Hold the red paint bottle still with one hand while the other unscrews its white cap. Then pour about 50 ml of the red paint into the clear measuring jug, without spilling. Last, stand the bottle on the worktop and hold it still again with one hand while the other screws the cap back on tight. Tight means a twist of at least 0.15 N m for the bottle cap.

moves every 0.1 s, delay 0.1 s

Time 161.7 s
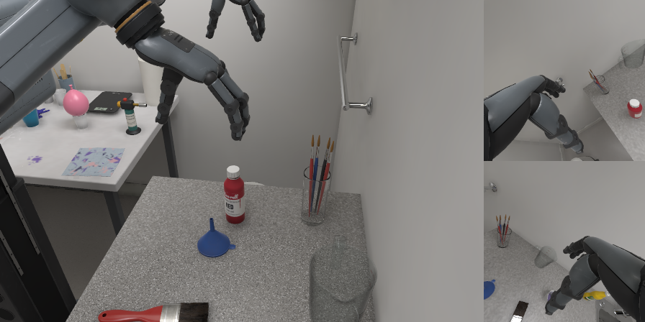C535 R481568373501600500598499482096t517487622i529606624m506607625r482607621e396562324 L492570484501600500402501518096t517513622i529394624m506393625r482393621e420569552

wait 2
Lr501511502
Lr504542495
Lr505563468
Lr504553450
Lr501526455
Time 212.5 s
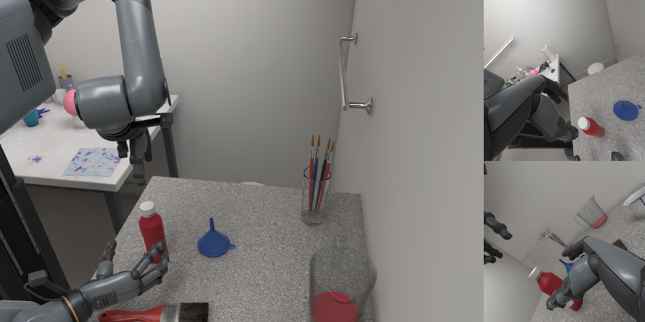C535 R440650386516505599599500484090t517493623i528597626m506601625r483601621e334605332 L445612407500600500514500401062t517493623i527414625m506414624r487460566e436526458

hold
hold
hold
hold
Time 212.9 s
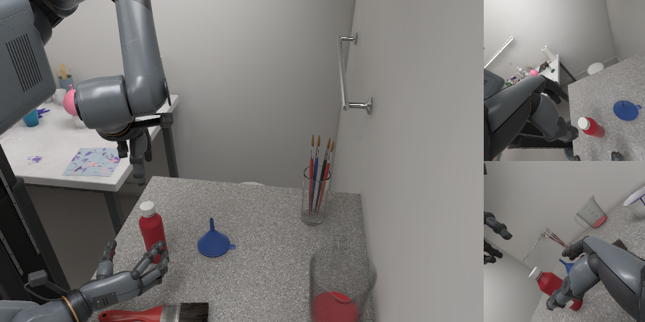C535 R440650386516505599599500484090t517493623i528597626m506601625r483601621e334605332 L445612407500600500514500401062t517493623i527414625m506414624r487460566e436526458

done
